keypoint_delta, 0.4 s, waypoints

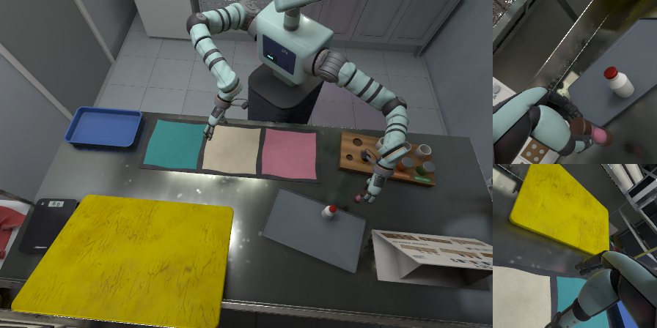R -105 861 573, 0 100 0, -68 0 -73, 81, tips 13 -10 103, 18 89 104, 3 90 105. L 474 922 324, 0 100 -1, 27 1 96, 24, tips 13 -20 104, 18 -56 105, 4 -57 105. Base. Camera 1055, 1 90 44, 100 -1 0

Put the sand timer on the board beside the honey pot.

R500500500500500500500500500 L508498576498501485502501515t502488497i500508498m500504499
